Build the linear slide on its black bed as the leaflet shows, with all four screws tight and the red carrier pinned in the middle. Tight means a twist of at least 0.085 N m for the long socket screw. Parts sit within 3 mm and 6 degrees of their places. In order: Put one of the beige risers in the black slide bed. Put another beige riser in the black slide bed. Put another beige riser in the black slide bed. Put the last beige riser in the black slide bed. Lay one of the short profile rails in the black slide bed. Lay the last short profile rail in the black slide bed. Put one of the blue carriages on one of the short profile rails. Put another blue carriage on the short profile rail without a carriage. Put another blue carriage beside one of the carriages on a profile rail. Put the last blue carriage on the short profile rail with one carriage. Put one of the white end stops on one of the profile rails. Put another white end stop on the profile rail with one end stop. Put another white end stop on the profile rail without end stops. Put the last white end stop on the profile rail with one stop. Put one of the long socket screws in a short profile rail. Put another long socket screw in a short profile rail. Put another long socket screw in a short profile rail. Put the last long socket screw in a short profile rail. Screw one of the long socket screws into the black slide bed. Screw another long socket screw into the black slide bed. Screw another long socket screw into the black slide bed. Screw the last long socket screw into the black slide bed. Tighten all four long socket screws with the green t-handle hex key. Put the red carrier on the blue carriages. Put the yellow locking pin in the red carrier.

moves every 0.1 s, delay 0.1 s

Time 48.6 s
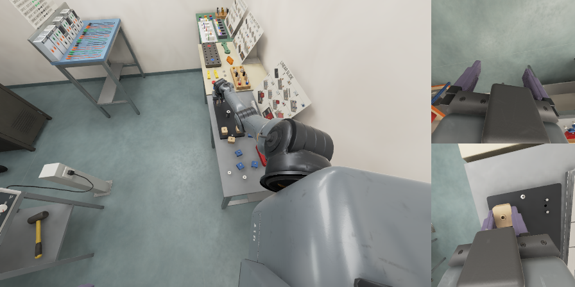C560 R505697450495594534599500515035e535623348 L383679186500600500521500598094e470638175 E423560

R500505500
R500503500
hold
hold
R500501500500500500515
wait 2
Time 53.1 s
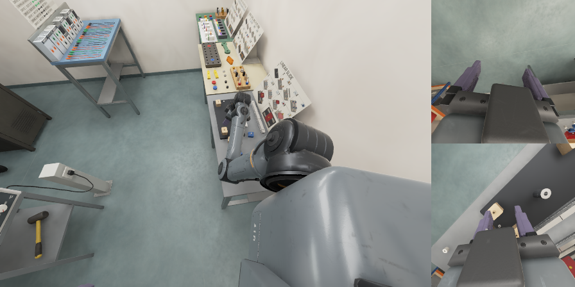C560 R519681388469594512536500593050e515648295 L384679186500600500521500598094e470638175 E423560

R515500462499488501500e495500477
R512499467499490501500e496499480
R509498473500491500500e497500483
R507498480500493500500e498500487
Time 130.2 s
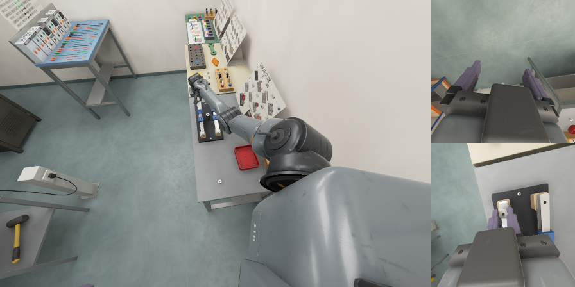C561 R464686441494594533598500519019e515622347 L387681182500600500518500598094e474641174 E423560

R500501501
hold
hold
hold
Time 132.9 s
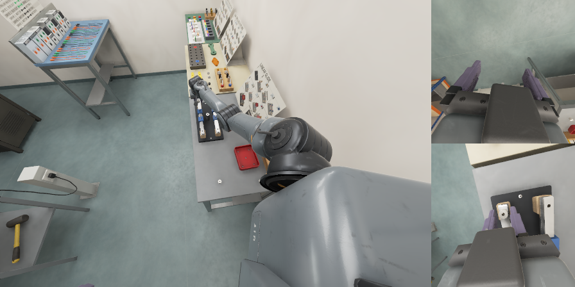C561 R464689442494594534598500518032e514621347 L387681182500600500518500598094e474641174 E423560

R501489497500500500507
R503488483
R507489468
R512491456
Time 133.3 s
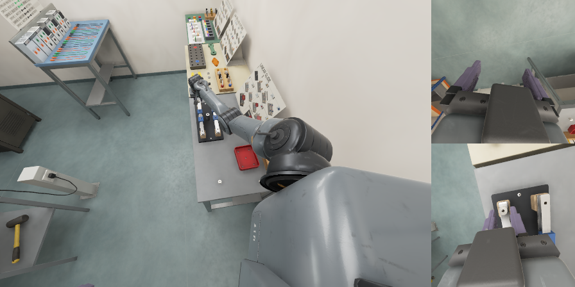C561 R465685439493594534598500519032e517627344 L387681182500600500518500598094e474641174 E423560

R514492451
R514492449
R514492448
R514494447
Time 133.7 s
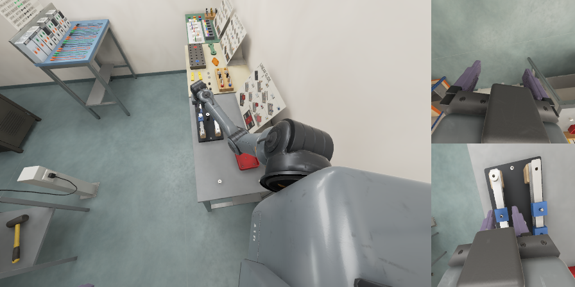C561 R472681416493594535598500519039e531646323 L387681182500600500518500598094e474641174 E423560

R514495448
R514496448
R513497448
R513499447
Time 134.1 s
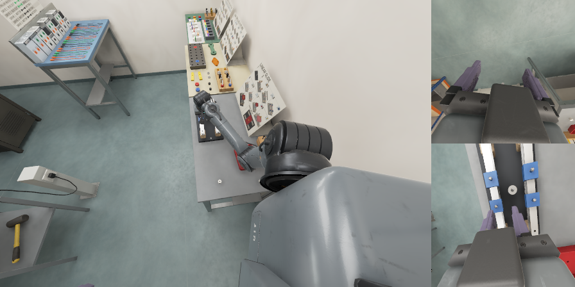C561 R479678393493594535598500519039e544652309 L387681182500600500518500598094e474641174 E423560

R513500447e530506467
R514500447e531503469
R513501447e536498474
R513502447e540494479
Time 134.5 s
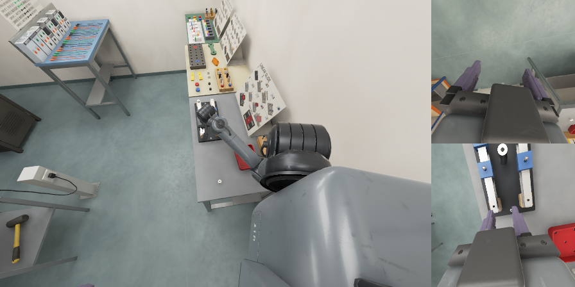C561 R486678370494594535598500518039e560653297 L387681182500600500518500598094e474641174 E423560

R513504447e543490484
R513506447e545486491
R513508448e546481501
R513511449e545476513
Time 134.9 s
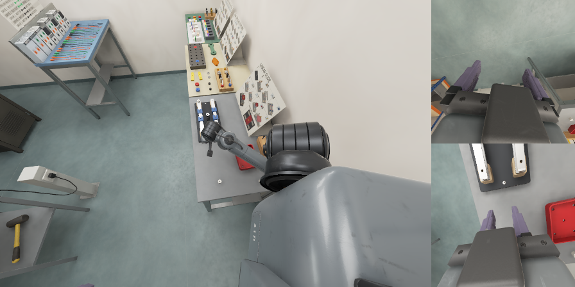C561 R493679347494594535598500518039e580647295 L387681182500600500518500598094e474641174 E423560

R513514449e541472528
R512517449
R512519450
R511520451
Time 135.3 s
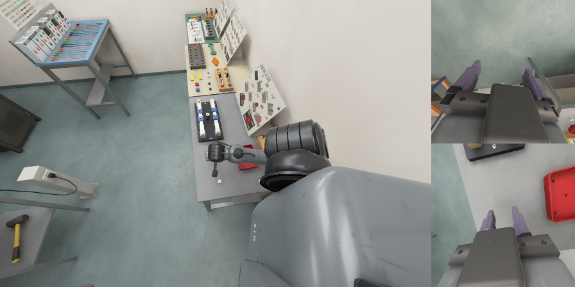C561 R498685327494593535598500518039e592637308 L387681182500600500518500598094e474641174 E423560

R512520452
R511518459
R509515467
R506514478
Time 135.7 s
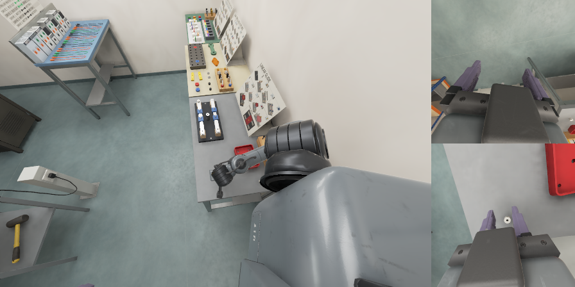C561 R505693306493593535598500519039e583628335 L387681182500600500518500598094e474641174 E423560

R503512489
R501508496
hold
R501501500
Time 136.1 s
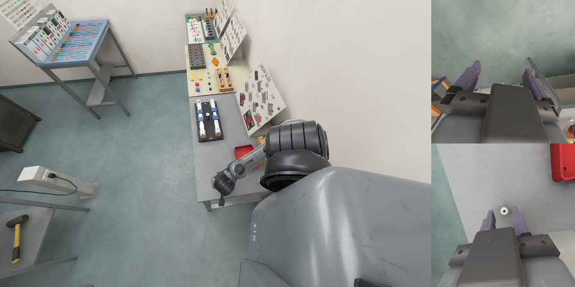C561 R506697302494594535598500518039e580628336 L387681182500600500518500598094e474641174 E423560

hold
hold
hold
R500508500
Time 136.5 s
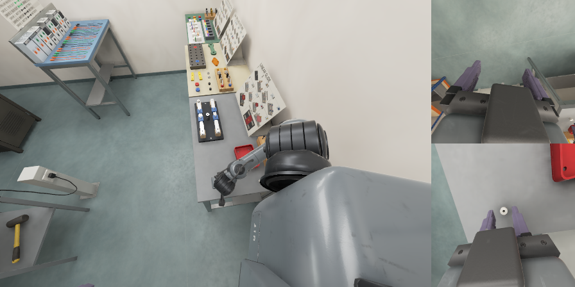C561 R506697302494594534598500519039e580628336 L387681182500600500518500598094e474641174 E423560

R501517500
R501518501
R500515500
R500510500
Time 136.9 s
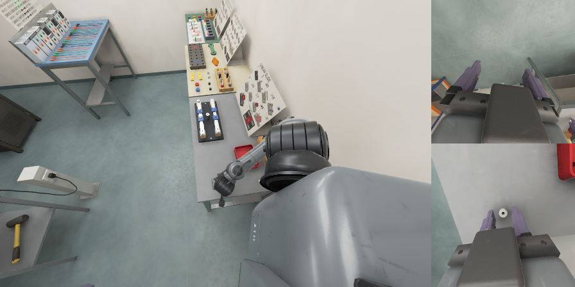C561 R506704302494594534598500518039e577628339 L387681182500600500518500598094e474641174 E423560

R500505499499499500461
R501503500
R500502500500500500500
hold
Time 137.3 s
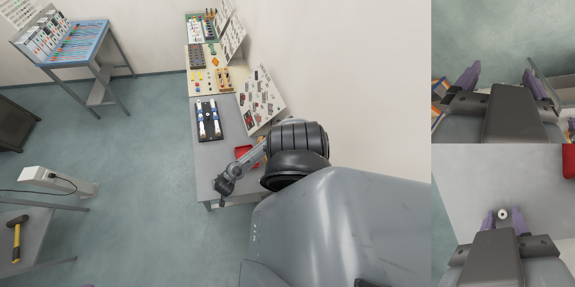C561 R506706302494594534598500519025e575628340 L387681182500600500518500598094e474641174 E423560

hold
hold
hold
hold
R500495500
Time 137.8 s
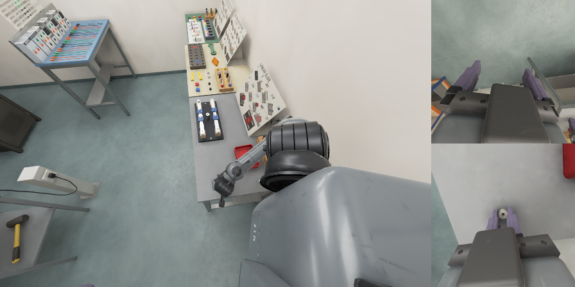C561 R506706302493594534598500519019e575628340 L387681182500600500518500598094e474641174 E423560

R499490502
R495488514500502500500
R489488529500503500500
R486488540500504500500
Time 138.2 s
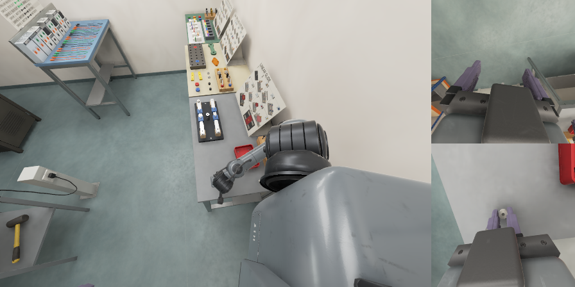C561 R503701308494594533599500517019e584630332 L387681182500600500518500598094e474641174 E423560

R484488546501505500500
R483488548501506500500
R482488549501506500500e488527451
R483488549501505500500e476527462
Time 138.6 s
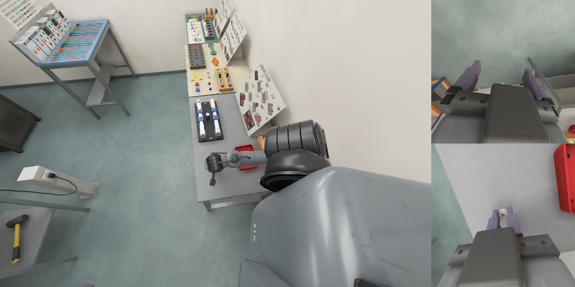C561 R497697326497594533600500509019e589637313 L387681182500600500518500598094e474641174 E423560

R483489549501505500500e468524475
R482488549501506500500
R481488548501505500500
R482488548501505500500
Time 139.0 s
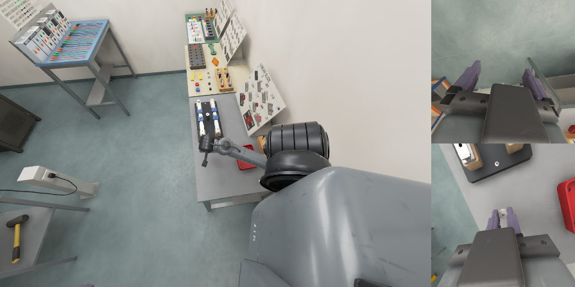C561 R489692347500594534600499501019e576648299 L387681182500600500518500598094e474641174 E423560

R482488548501505501500
R482488547500505501500
R484489544500505500500
R487492537501505500500
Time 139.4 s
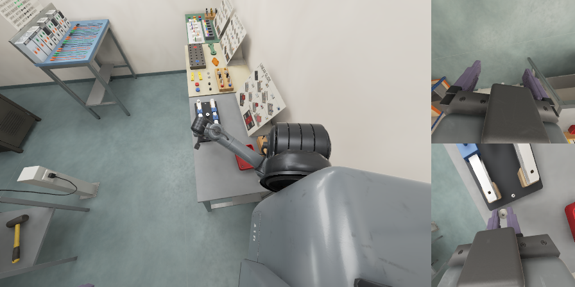C561 R480687369503594534600500493019e554653305 L387681182500600500518500598094e474641174 E423560

R490495529501504500500
R494502517
R497507507
R499506501
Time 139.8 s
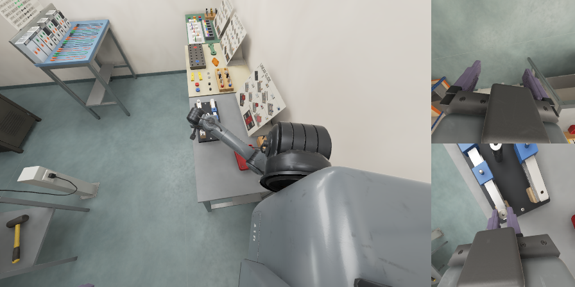C561 R476687378504594534599500489019e549652311 L387681182500600500518500598094e474641174 E423560

hold
hold
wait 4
R500502500
R500505499
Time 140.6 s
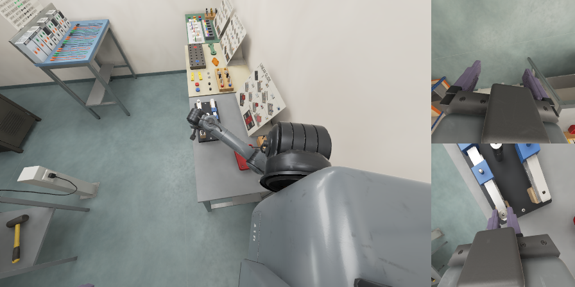C561 R476687378504594534599500489019e549652311 L387681182500600500518500598094e474641174 E423560

R500506499
R500505500
hold
hold
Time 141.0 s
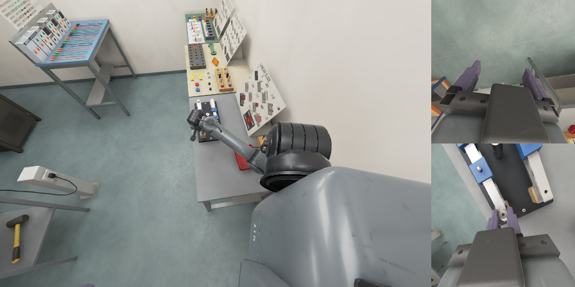C561 R476690378504594534599500489019e550652311 L387681182500600500518500598094e474641174 E423560

hold
R500500500500500500515
R500500500500500500513
hold
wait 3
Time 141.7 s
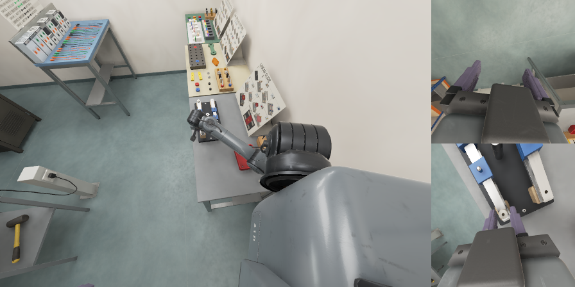C561 R476690378504594534599500489032e550652311 L387681182500600500518500598094e474641174 E423560

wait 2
R500493500
R500486500
R500483500
R500484500
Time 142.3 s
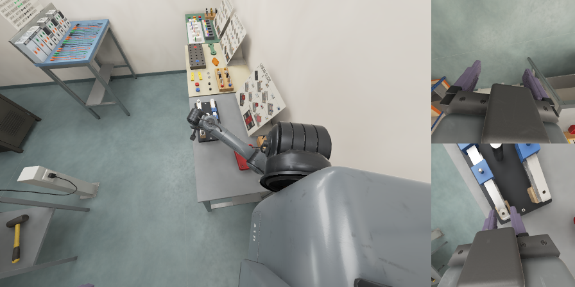C561 R476686378504594534599500489032e549652311 L387681182500600500518500598094e474641174 E423560

R500487500
R500491500
hold
R500499500
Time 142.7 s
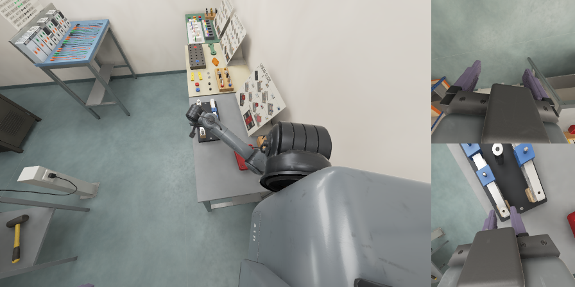C561 R476681378504594534599500489032e547652311 L387681182500600500518500598094e474641174 E423560

hold
hold
R500494500
R500488500
R500488500
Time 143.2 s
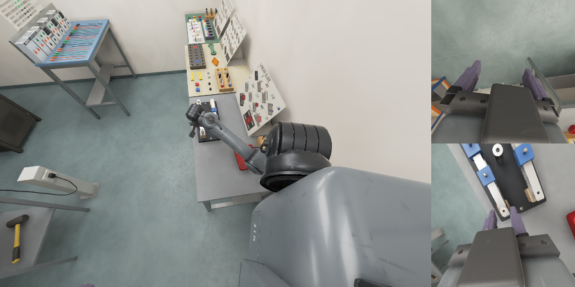C561 R476680378504594534599500489032e547652311 L387681182500600500518500598094e474641174 E423560

R500492500
R500496500
hold
hold
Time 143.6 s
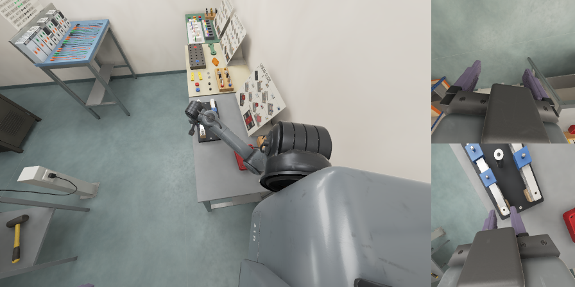C561 R476676378504594534599500489032e546652311 L387681182500600500518500598094e474641174 E423560

hold
R500499500
R501497502
R503494507500499501500
R506490512500498503500
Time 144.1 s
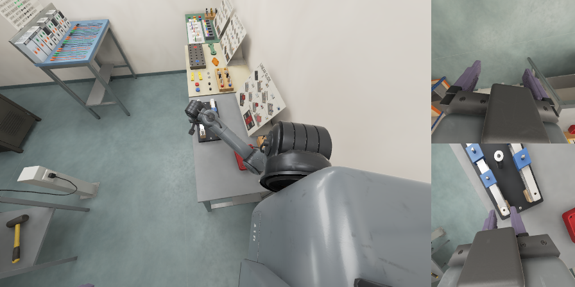C561 R477674379503594534599501490032e545652311 L387681182500600500518500598094e474641174 E423560

R510487515500498504500
R514484519501498504500
R519481522502497504500
R526479524502497504500
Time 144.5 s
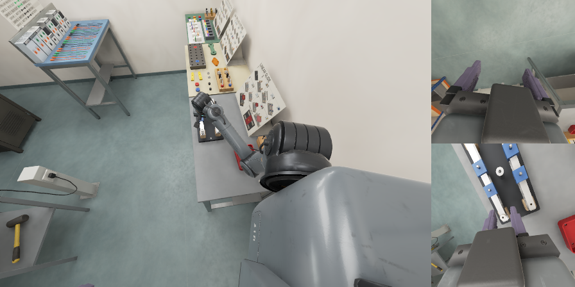C561 R482668386497594535600506493032e542653308 L387681182500600500518500598094e474641174 E423560

R533480524503496504500e491501494
R538481522504496503500e492501493
R545484519504496502500e489501492
R550488515503495502500e487501491
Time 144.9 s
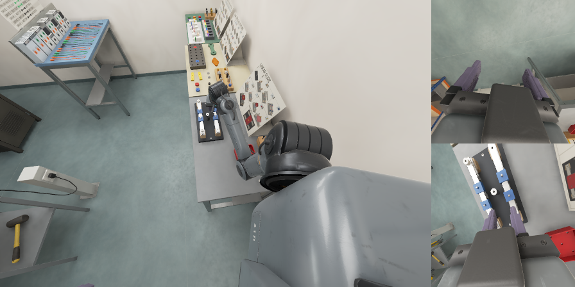C561 R499659398488591539599513501032e535653304 L387681182500600500518500598094e474641174 E423560

R553493509503494501500e486501491
R555498503503494499500
R555504495503494497500
R554509488502494497500e485499488
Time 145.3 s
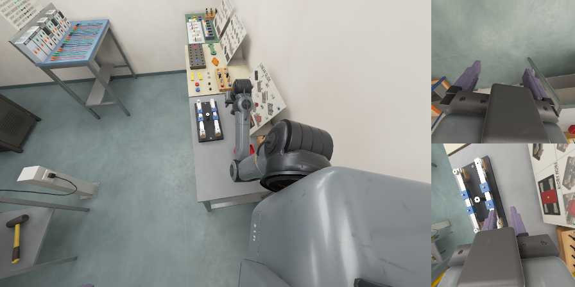C561 R520657401484590541599514509032e529653300 L387681182500600500518500598094e474641174 E423560

R552513482501493496500e486498488
R549516476500493496500e486498488
R545519471499494496500
R541520468498494495500
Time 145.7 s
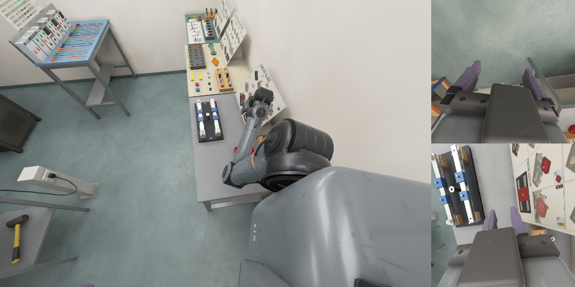C561 R545665391484590540597508521032e519652294 L387681182500600500518500598094e474641174 E423560

R535520466498493495500
R530520465498493495500e490497487
R525518466497494496500e493498487
R520515468497495496500e494498489
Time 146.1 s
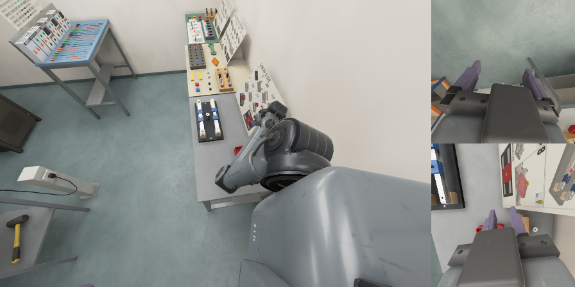C561 R560674376486592536595503531032e514650289 L387681182500600500518500598094e474641174 E423560

R515512473498496497500e493498491
R511510478498496498500
R508508483498497498500
R505505490
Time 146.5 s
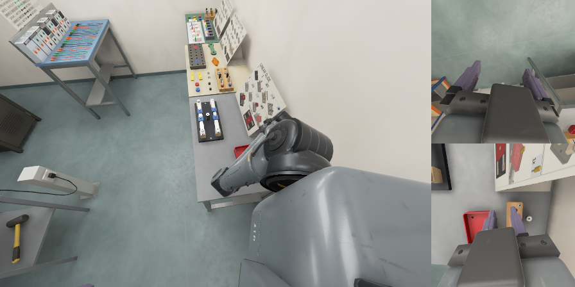C561 R565678366487594533593500537032e510649286 L387681182500600500518500598094e474641174 E423560

R502502496
R500500499
hold
hold
R510500498499498500503
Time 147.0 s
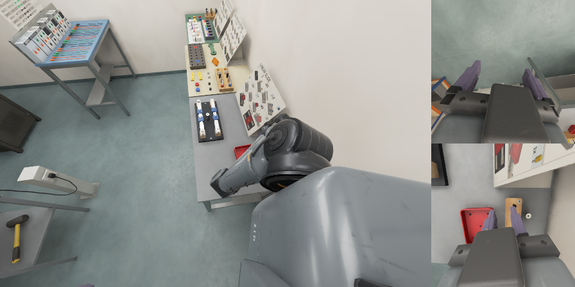C561 R566679365487594532593500537032e510649285 L387681182500600500518500598094e474641174 E423560

R522500496499496500500
R534502495500495500500
R540507493500494500500
R534520494500495500503
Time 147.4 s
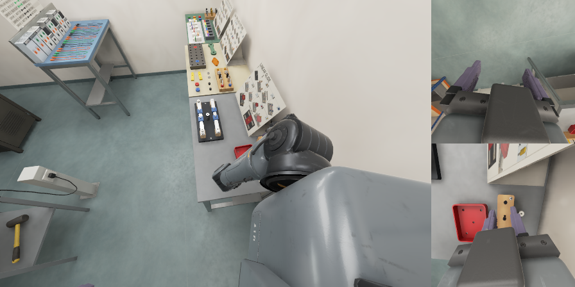C561 R575679364486594531591500541033e512649294 L387681182500600500518500598094e474641174 E423560

R525533495500496500496
R515534496499497500500
R510528498499498499500
R507520499500499499506
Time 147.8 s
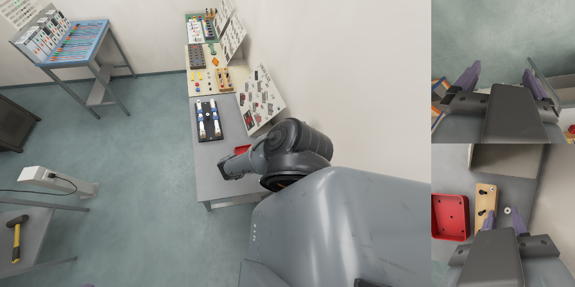C561 R587692362483594529588501548031e517650303 L387681182500600500518500598094e474641174 E423560

R503513499
hold
hold
hold
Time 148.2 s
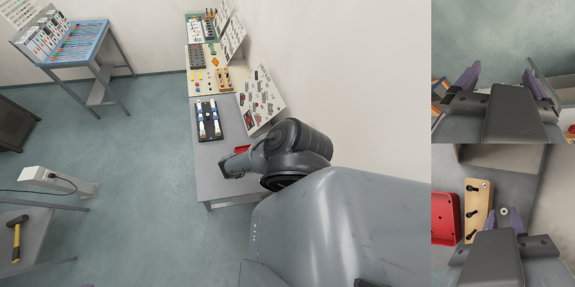C561 R588697362483594530587500548031e517649303 L387681182500600500518500598094e474641174 E423560

hold
hold
R500509500
R501518500
R500519500
